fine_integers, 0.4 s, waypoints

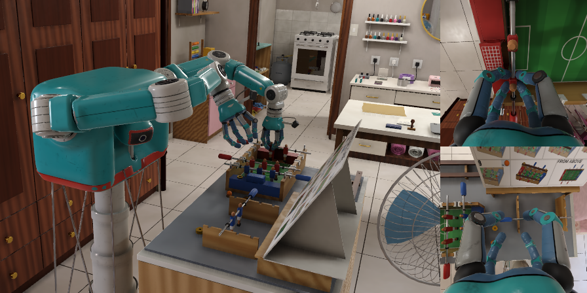R 441 80 252, 57 -4 -82, -60 -71 -38, 44, tips 0 -29 123, 29 0 123, 0 29 123, -29 0 123. L 398 519 89, -1 1 -100, 69 -73 -1, 16, tips 0 14 123, 15 0 123, 0 -15 123, -14 0 123. Base. Camera 852 -1131 675, -36 87 -33, 92 39 4
44088,8036,25160,-26070,10928,-8352,4434,0,-2897,12317,2900,0,12281,0,2876,12287,-2906,0,12284,39837,51946,8903,-29077,-11589,90,1587,0,1385,12311,1529,0,12262,0,-1543,12343,-1416,0,12341,0,0,0

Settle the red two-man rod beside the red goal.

44086,8030,25171,-26069,10929,-8353,4426,0,-2917,12306,2890,0,12287,0,2861,12288,-2952,0,12295,39811,51841,10136,-29087,-11592,124,6,0,411,11796,350,0,11649,0,-121,11627,-84,0,11624,8,4,0
